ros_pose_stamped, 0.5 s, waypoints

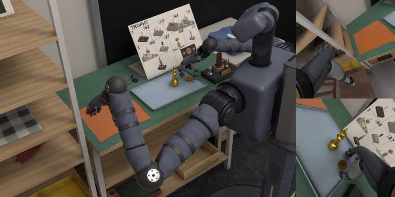R 550 -197 809, 0 0 -100, 96 29 0, 51, tips 15 14 124, 23 80 125, 7 80 125, -10 41 66, -21 39 59. L 407 454 1009, 0 0 -100, -100 0 0, 96, tips 15 12 123, 21 -106 124, 4 -106 125, -13 -107 122, -28 -104 102. Base. Camera -546 1112 1918, 59 -55 -59, -71 -70 -6
right_pose: {position: {x: 0.5499, y: -0.1967, z: 0.8091}, orientation: {x: -0.597, y: -0.802, z: -0.001, w: 0.001}}
right_gripper: {position: 0.0513}
right_thumb: {thumb_x: 0.0150, thumb_y: 0.0137, thumb_z: 0.1245}
right_index: {index_x: 0.0234, index_y: 0.0797, index_z: 0.1253}
right_middle: {middle_x: 0.0067, middle_y: 0.0804, middle_z: 0.1252}
right_ring: {ring_x: -0.0098, ring_y: 0.0405, ring_z: 0.0656}
right_little: {little_x: -0.0211, little_y: 0.0387, little_z: 0.0592}
left_pose: {position: {x: 0.4072, y: 0.4538, z: 1.0091}, orientation: {x: -0.707, y: 0.707, z: 0.000, w: 0.000}}
left_gripper: {position: 0.0960}
left_thumb: {thumb_x: 0.0150, thumb_y: 0.0120, thumb_z: 0.1231}
left_index: {index_x: 0.0211, index_y: -0.1056, index_z: 0.1242}
left_middle: {middle_x: 0.0040, middle_y: -0.1062, middle_z: 0.1253}
left_ring: {ring_x: -0.0126, ring_y: -0.1069, ring_z: 0.1215}
left_little: {little_x: -0.0282, little_y: -0.1044, little_z: 0.1022}
base: {forward: 0.0000, left: 0.0000, turn_left: 0.000}

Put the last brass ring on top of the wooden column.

right_pose: {position: {x: 0.5499, y: -0.1963, z: 0.8001}, orientation: {x: -0.594, y: -0.804, z: 0.002, w: -0.004}}
right_gripper: {position: 0.0414}
right_thumb: {thumb_x: 0.0150, thumb_y: 0.0197, thumb_z: 0.1245}
right_index: {index_x: 0.0234, index_y: 0.0747, index_z: 0.1253}
right_middle: {middle_x: 0.0067, middle_y: 0.0754, middle_z: 0.1252}
right_ring: {ring_x: -0.0098, ring_y: 0.0405, ring_z: 0.0650}
right_little: {little_x: -0.0208, little_y: 0.0386, little_z: 0.0592}
left_pose: {position: {x: 0.4070, y: 0.4542, z: 1.0090}, orientation: {x: -0.707, y: 0.707, z: 0.000, w: 0.000}}
base: {forward: 0.0002, left: 0.0003, turn_left: 0.000}
